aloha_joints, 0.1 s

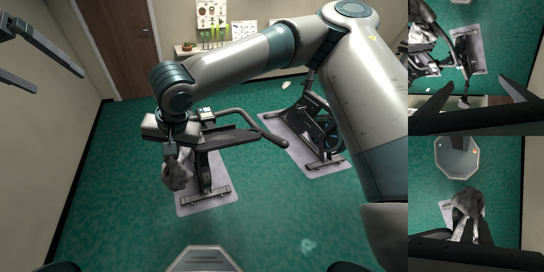R joints 107 7 -92 124 95 -73 122, 392 103 1126, 9 18 -98, 6 98 19, 11. L joints 99 71 -54 120 -81 104 -116, 508 397 1325, 45 -12 -88, -18 96 -22, 128. Torso joints 786. Base. Head 0 47. Camera 135 3 1510, 68 0 -73, 0 -100 0
[1.731, 1.245, -0.938, 2.091, -1.407, 1.820, -2.027, 1.00, 1.874, 0.126, -1.608, 2.171, 1.652, -1.280, 2.129, 0.08, 0.786, 0.000, 0.000, 0.000, 0.000, 0.820]

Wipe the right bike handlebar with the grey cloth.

[1.731, 1.246, -0.938, 2.092, -1.406, 1.821, -2.027, 1.00, 1.857, 0.125, -1.620, 2.190, 1.619, -1.262, 2.174, 0.04, 0.786, 0.000, 0.000, 0.000, -0.001, 0.820]
